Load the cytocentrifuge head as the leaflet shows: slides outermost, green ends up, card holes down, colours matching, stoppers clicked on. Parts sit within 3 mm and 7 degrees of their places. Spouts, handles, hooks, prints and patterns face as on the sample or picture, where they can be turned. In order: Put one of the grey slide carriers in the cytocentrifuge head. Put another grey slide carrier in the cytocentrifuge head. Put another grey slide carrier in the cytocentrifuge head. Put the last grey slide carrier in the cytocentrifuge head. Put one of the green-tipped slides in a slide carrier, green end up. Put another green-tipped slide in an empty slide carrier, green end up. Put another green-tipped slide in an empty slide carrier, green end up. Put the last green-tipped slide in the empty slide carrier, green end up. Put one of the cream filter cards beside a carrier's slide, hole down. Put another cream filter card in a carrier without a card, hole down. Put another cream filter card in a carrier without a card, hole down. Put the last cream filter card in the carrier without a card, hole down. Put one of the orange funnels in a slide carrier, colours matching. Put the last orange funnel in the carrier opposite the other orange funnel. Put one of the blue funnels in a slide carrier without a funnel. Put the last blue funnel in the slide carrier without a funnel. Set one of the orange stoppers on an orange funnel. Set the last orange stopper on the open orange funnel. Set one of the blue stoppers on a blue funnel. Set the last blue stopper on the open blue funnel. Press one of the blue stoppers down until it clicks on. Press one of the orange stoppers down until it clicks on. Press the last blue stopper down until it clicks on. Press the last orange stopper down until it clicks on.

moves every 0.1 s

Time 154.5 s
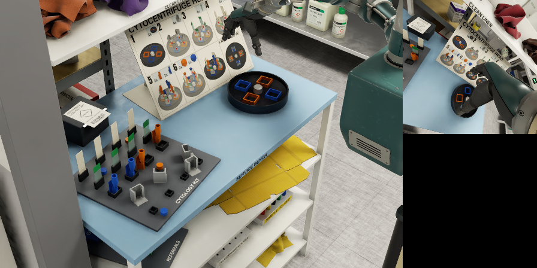C540 R525710597500600500428500570096t515488623i521606624m504606625r487607622l472604602e607687626

R500500498
B500504500
B499514501
B499528502
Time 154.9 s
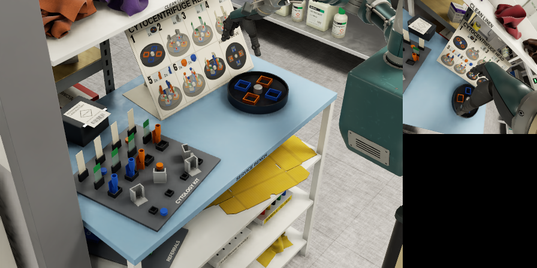C540 R523710595500600500428500570096t515488623i521606624m504606625r487607622l472604602e606687624

B498542504
B498554505
B497562506
B497566506
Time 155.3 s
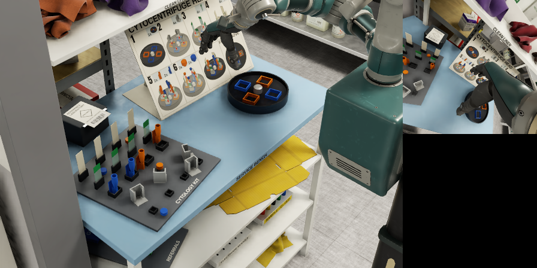C540 R506710577500600500427500568096t515488623i521606624m504606625r487607622l472604602e590687609

B496566505
B497562505
B497556504
B498546504
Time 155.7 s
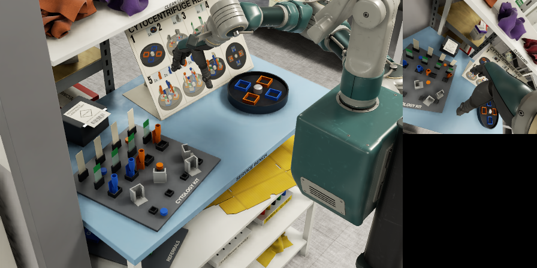C540 R489710557500600500426500567096t515488623i521606624m504606625r487607622l472604602e573687590

B498534503
B499520502
hold
hold
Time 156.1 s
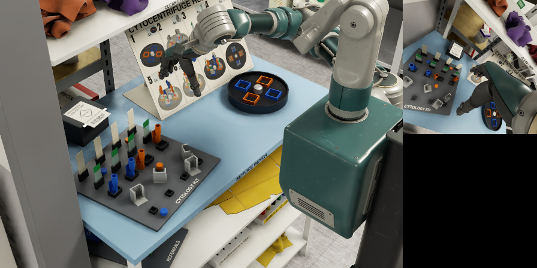C540 R484710550500600500426500567096t515488623i521606624m504606625r487607622l472604602e566687582

hold
hold
R499499497
hold
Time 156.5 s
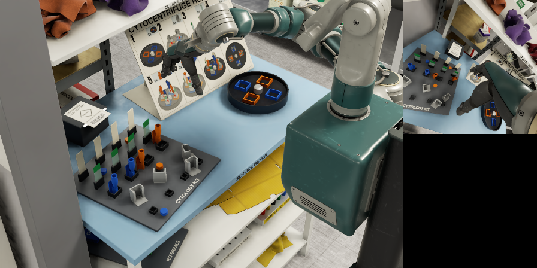C540 R485710552500600500426500567096t515488623i521606624m504606625r487607622l472604602e566687583

hold
hold
hold
R500500498
R500501495498500500500
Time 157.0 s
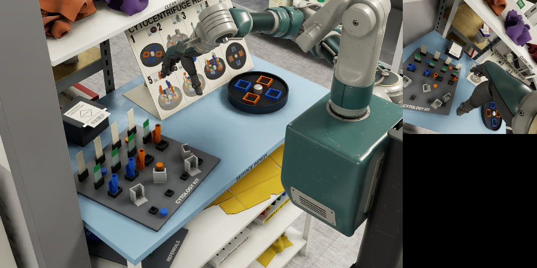C540 R485710551500600500426500567096t515488623i521606624m504606625r487607622l472604602e566687583

R499504490495500501500e502501501
R498507484490501502500e503503501
R499510476484502503500e504506501
R499511468478502503500e505507501
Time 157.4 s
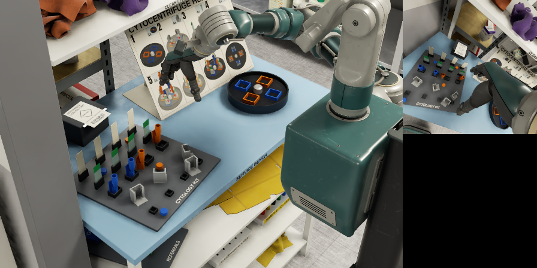C540 R484712545498599487427507567096t515488623i521606624m504606625r487607622l472604602e567688583

R500513461473504502500e507506502
R502510455468506501500e508506502
R504508449462509500500e509512502
R506502444457512497500e511512503
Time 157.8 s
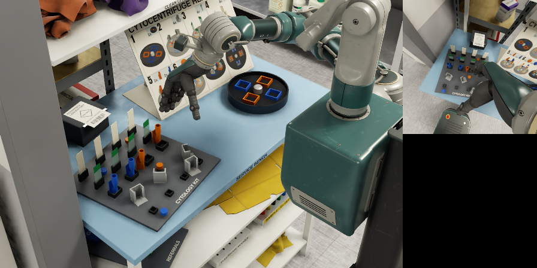C540 R484716527494585447432535564096t515488623i521606624m504606625r487607622l472604602e569691584

R508495442452515493500e512512503
R509486443448517489500e512511502
R510479447444520483500e512514501
R508471454441522477500e514514502
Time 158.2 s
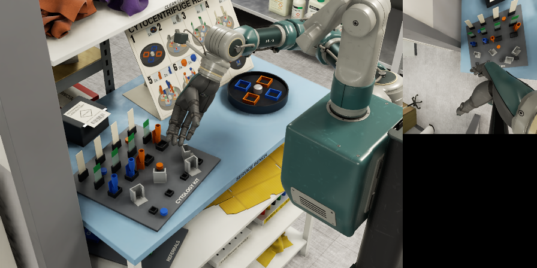C540 R488710503484533407453580537096t515488623i521606624m504606625r487607622l472604602e573695584

R505465464440524471500e515514502
R501462475438525466500e515514501
R496463488437525460500e515515500
R492469500437524456500e516514500
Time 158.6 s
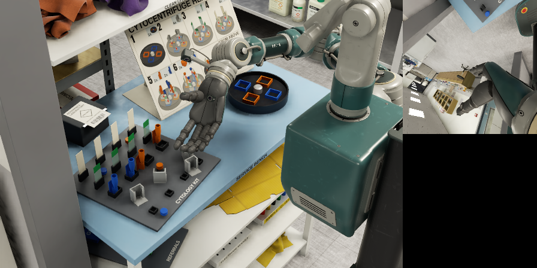C540 R487693493450469419498594466096t515488623i521606624m504606625r487607622l472604602e579700585

R487477511437522453500e515514499
R485486519437521451500e516515499
R483497526438519451500e517515499
R485509528440518451500e516514498
